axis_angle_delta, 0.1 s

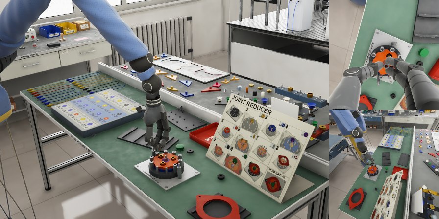R 122 -909 131, 3 -1 -100, 96 -27 3, 4, tips 0 -13 176, 15 13 177, -15 14 178. Base. Camera -1157 -1422 905, 85 32 -41, 32 -94 -6

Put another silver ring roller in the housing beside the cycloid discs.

position: -4.5 -0.7 -0.9; rotation: 0.02 0.12 -0.99 4.0; gripper: 0.2; thumb: 0.0 0.1 -0.1; index: 0.0 -0.1 0.0; middle: 0.0 -0.1 -0.1
base: 0.0 0.0 0.0
